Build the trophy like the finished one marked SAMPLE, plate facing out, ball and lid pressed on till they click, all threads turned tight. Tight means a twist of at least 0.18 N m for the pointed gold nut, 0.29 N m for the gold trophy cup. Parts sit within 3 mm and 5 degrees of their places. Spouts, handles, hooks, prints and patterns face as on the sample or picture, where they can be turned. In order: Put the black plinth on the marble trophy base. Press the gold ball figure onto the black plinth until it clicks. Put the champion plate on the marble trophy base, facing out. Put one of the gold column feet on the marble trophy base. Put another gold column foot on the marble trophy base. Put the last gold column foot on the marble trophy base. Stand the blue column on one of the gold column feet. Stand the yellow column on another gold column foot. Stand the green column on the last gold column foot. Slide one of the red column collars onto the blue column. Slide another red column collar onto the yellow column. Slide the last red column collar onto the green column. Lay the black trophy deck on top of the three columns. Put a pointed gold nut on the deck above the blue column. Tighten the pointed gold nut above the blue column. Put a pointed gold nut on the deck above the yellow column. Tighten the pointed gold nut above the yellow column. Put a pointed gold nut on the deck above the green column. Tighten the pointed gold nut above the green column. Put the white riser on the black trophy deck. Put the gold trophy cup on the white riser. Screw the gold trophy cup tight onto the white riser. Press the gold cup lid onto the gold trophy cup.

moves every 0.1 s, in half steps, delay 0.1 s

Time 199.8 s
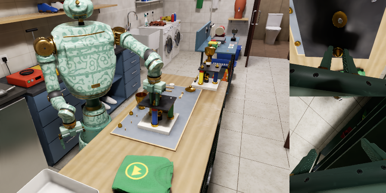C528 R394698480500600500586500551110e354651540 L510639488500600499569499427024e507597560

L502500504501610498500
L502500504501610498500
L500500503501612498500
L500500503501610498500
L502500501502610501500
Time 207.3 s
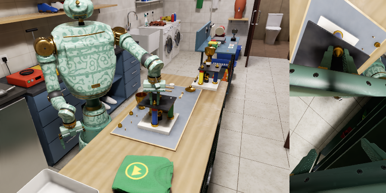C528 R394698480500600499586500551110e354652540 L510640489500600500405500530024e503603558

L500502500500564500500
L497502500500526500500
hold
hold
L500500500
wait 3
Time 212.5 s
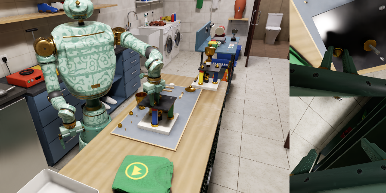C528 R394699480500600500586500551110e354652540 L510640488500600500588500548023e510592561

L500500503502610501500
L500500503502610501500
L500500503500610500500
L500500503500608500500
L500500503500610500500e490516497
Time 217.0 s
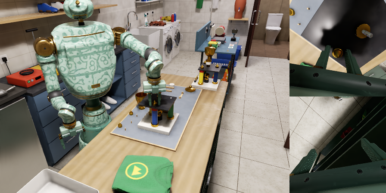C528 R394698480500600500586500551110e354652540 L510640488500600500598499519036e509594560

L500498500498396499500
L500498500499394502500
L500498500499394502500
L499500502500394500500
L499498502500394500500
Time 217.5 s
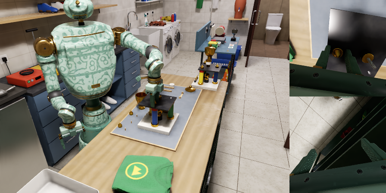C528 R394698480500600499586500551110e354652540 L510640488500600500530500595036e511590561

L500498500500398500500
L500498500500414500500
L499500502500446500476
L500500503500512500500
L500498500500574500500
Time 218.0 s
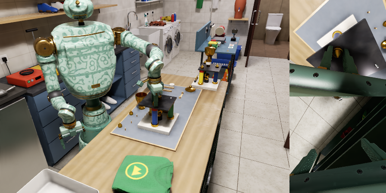C528 R394698480500600500586500551110e354652540 L510640488500600500471500596023e511588561

L499498502500604500500
L499498502500610500500
L499498502500610500500
L500500503500612500500
L500500503500610500500
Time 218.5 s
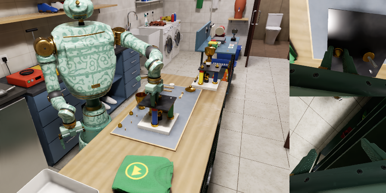C528 R394698480500600500586500551110e354652540 L510640488501600500569500572023e510592561

L500500503502610501500
L500500503502610501500
L500500503500610500500
L500500503500610500500
L500500503500610500500
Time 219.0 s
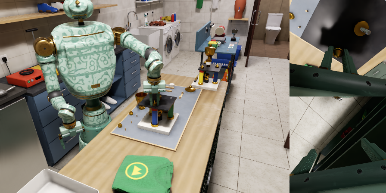C528 R394699480500600500586500551110e354652540 L510640488500600499598500480023e509595561

L500500503500610500500
L500500503500610500500
L500500503500610500500e490516497
L500500503500610500500
L500500503500610500500
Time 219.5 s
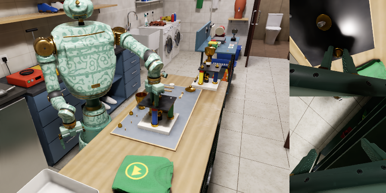C528 R394698480500600500586500551110e354652540 L510640488500600499545499411023e508597560

L500500503501610498500
L500500503501610498500
L500500503501610498500
L502500501500610500500
L502500501500610500500
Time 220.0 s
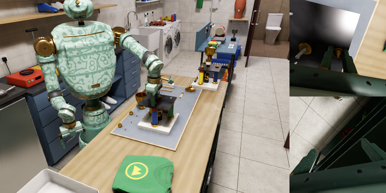C528 R394698480500600500586500551110e354651540 L510640488500600499440499420023e506600560

L502500501500610500500
L502500501500606500500
L500500500500500500500
hold
hold
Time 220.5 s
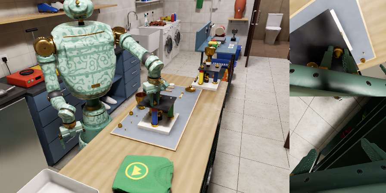C528 R394698480500600499586500551110e354651540 L510640488500600500413500451024e505601559

hold
hold
L500498500500504500500
L499500502500536500500
L499500502500574500500
L499500502500596500500
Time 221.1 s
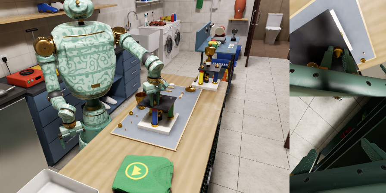C528 R394698480500600500586500551110e354651540 L510640488500600500406500465024e505601559

L500498500500476500500
hold
hold
hold
hold
L499498502500508500500
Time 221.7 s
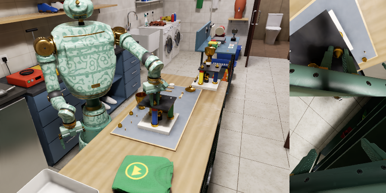C528 R394698480500600500586500551110e354651540 L510640488500600500407500463023e505601559

L499498502500516500500
L500498500500500500500
hold
hold
hold
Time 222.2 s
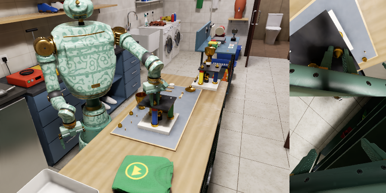C528 R394698480500600500586500551110e354651540 L510640488500600500407500463023e505601559

hold
L499498502500500500513
hold
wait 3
L500486500
L499466502500498500505
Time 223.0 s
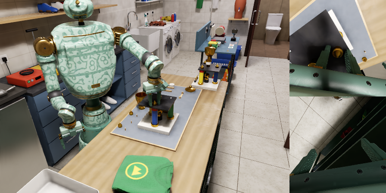C528 R394698480500600500586500551110e354651540 L510640488500600500407500463036e505601559

L483446504500490500500
L462436507500476500500
L435462508500460500500
L413502513500448500500
L403530515500442500500
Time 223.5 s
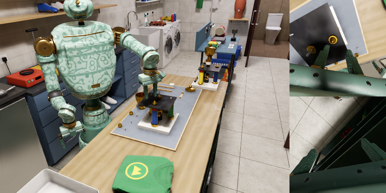C528 R394698480500600500586500551110e354651540 L503629489500600499415500448041e507595559

L400536515500438500500
L400538515502438501500
L400538515502438501500
L400544515500440503500
L403550515499442502500
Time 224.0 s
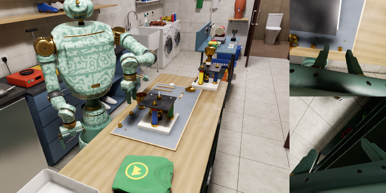C528 R394698480500600500586500551110e354651540 L474639493501600500460500408041e504598557

L422570512500452500500e465542491
L443590509500466500500
L469596505500480500500
L490586502
L499564502
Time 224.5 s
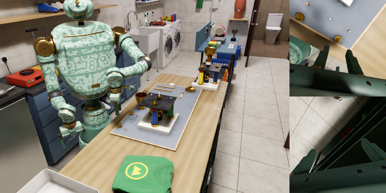C528 R394698480500600500586500551110e354651540 L459658495501600500491500400041e497609557

L502542501
L500520500
hold
hold
hold
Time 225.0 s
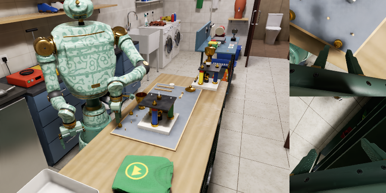C528 R394698480500600500586500551110e354651540 L459668495501600500491500400041e494614559

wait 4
L501514498
L503530500
L502540501
L500540500
L500534500
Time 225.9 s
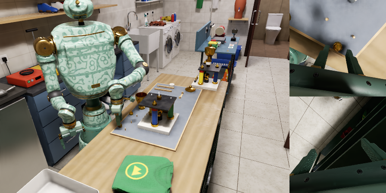C528 R394698480500600499586500551110e354651540 L459675495501600500492500400041e492617560

L502526501
L500514503
hold
hold
L500498500502500501471
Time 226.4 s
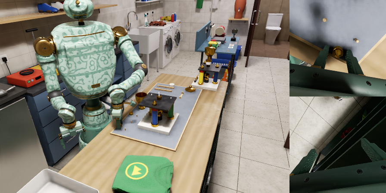C528 R394698480500600499586500551110e354651540 L459679495501600500491500400041e491619560

hold
hold
hold
hold
hold
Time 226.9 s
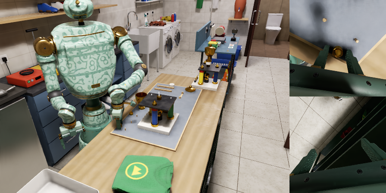C528 R394698480500600500586500551110e354651540 L459679495500600500491500400027e491619560

hold
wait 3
L500480500
L500454500
L500422500
L502398501500498500500
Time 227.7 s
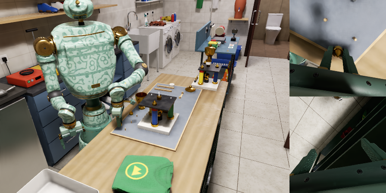C528 R394698480500600500586500551110e354651540 L460673495500600500491500400025e494615559

L513384506500490500500
L530386515500478500500
L552402526502460501500
L571422534502446501500
L583440539502438501500
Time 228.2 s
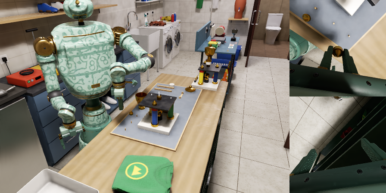C528 R394698480500600500586500551110e354651540 L468645499500600499513499401025e508598561

L586452541502434501500e559458550
L583458541502434501500
L583460541503436500500
L584458540503436500500
L583458539500436500500
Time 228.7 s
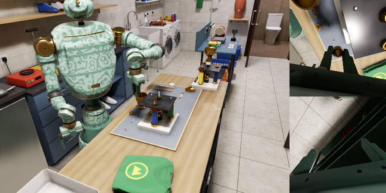C528 R394698480500600500586500551110e354651540 L490633510500600500566500425025e522587576

L575464535500442500500
L563470530500452500500
L543484521500468500500
L524496512501482498500
L510502506501492498500
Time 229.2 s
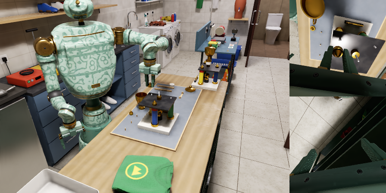C528 R394698480500600499586500551110e354651540 L506626517500600499591500459025e528581586

hold
hold
hold
L499514502
L499532502
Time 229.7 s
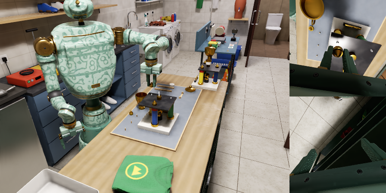C528 R394698480500600499586500551110e354651540 L507628518500600500592500461025e528581587

L500542503
L500542503e498532506
L499532502e496530502
L498520499e497516500
L498510499
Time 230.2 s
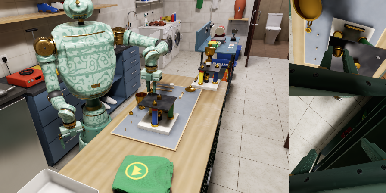C528 R394698480500600499586500551110e354651540 L507637518500600500592500461025e527588587

L500508500
L500508500
L500508500
hold
hold
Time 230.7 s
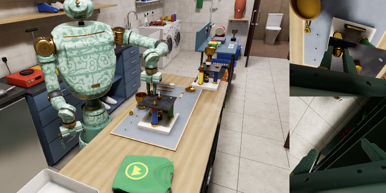C528 R394698480500600499586500551110e354651540 L507639518500600500592500461025e527589587

L500500500500542500500
L500500500500586500500
L500500500500604500500
L500500500500606500500
L500500500500606500500
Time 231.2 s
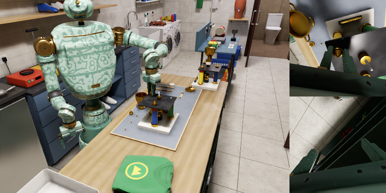C528 R394698480500600499586500551110e354651540 L507639518500600500546500411025e526592587

L500500500500604500500e491528498
L500500500500604500500
L500500500500604500500
L500500500500606500500
L500500500500606500500
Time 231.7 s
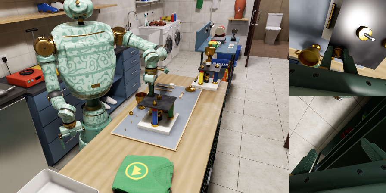C528 R394698480500600499586500551110e354651540 L507639518500600500453500412025e524598587

L500500500500606500500
L500500500502604501500e487530497
L500500500502604501500
L500500500500606500500
L500500500499606502500e493514499
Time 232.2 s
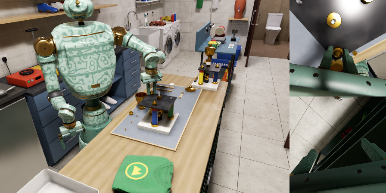C528 R394698480500600500586500551110e354652540 L507639518500600500402500479025e522604586

L500500500499606502500e497504500
L500500500499606502500
L499500502500598500500
L499500502500562500500
hold
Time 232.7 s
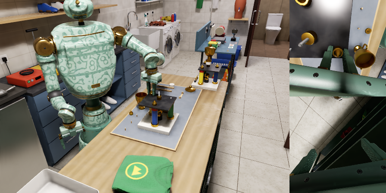C528 R394699480500600500586500551110e354651540 L507639518500600500425500567025e520607585

L499500502500504500500
hold
hold
L499500502500456500511
L499498502500410500500
L500496500500390500500
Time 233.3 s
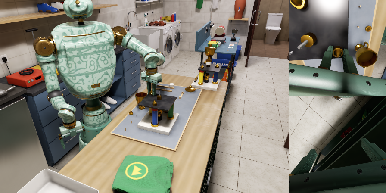C528 R394698480500600499586500551110e354651540 L507639518500600500414500551036e521605586

L500496500500390500500
L500498500500392500500
L500500500500392500500
L500500500500390500500
L500498500500390500500e507482504
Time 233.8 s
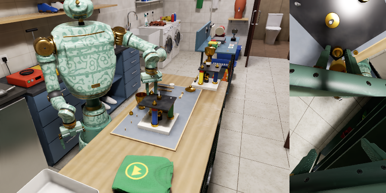C528 R394698480500600499586500551110e354651540 L507639517500600500407500464036e524598586

L499498502498392499500
L499498502498392499500
L500498500500390500500
L500498500500390500500
L500500500500392500500
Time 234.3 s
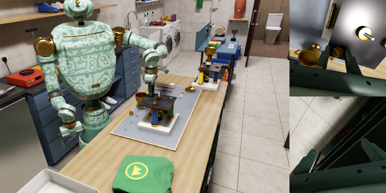C528 R394698480500600499586500551110e354651540 L507639517500600500491500400036e526591587

L499500502500392500500
L500498503500392500500
L500498500500390500500
L500498500500390500500
L500498500500390500500
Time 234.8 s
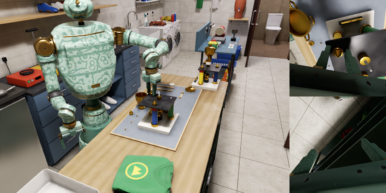C528 R394698480500600499586500551110e354651540 L507639518500600500579500439036e528585587

L500498500500392500500e501488498
L500500500500392500500
L499500502500390500500
L499498502500392500500
L499498502500392500500
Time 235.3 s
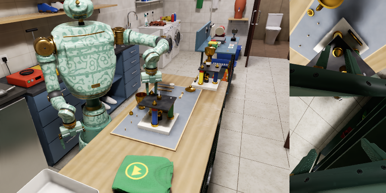C528 R394698480500600500586500551110e354651540 L507639518500600500594500534036e528581587

L500498500500392500500
L500498500500392500500
L499500502500394500500
L499500502500414500500
L500498500498446499476
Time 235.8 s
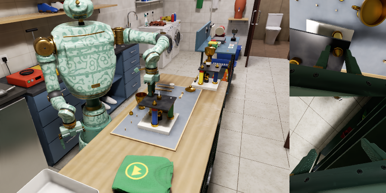C528 R394698480500600499586500551110e354651540 L507639518500600501525499597036e528576586

L500498500499510502500
L500498500499574502500
L500498500500604500500
L499498502498610499500
L499500502500610500500
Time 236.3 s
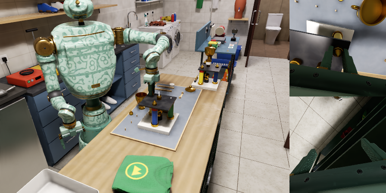C528 R394698480500600500586500551110e354651540 L507639518500600500552500585023e528577587

L499500502500610500500
L499500502500610500500
L499500502500610500500
L499500502500610500500
L499500502500610500500
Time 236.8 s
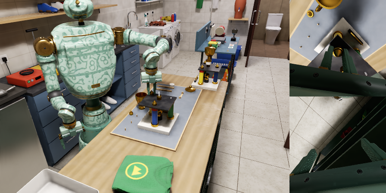C528 R394698480500600500586500551110e354651540 L507639517500600500600500491023e528584587

L499500502500610500500
L500500503500610500500e496528502
L502500501500610500500
L502500501500610500500
L500500500500610500500
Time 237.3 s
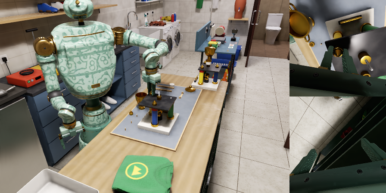C528 R394699480500600500586500551110e354651540 L507639518500600500554500416023e527589587

L500500500500610500500
L500500500500610500500
L500500500500610500500
L500500500500610500500
L500500500500610500500e491528498
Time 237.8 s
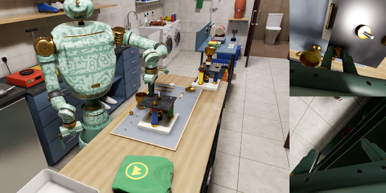C528 R394698480500600499586500551110e354651540 L507639518500600500457500410023e526594587

L500500500502610501500
L500500500502608501500
L500500500500608500500
L500500500500610500500
L500500500500610500500e485530496
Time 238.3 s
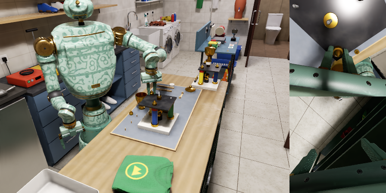C528 R394698480500600499586500551110e354652540 L507639518500600500401500488023e523600587

L500500500500610500500
L498500499500610500500
L498500499500602500500
L497500500500564500500
L497500500500524500500
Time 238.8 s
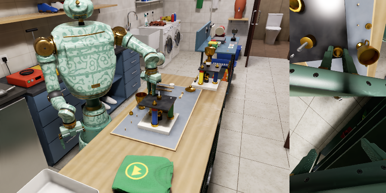C528 R394698480500600499586500551110e354652540 L507639518500600500436500577023e520607585

hold
hold
L497500500500458500513e502496501
L499500502500414500500
L500500500500394500500
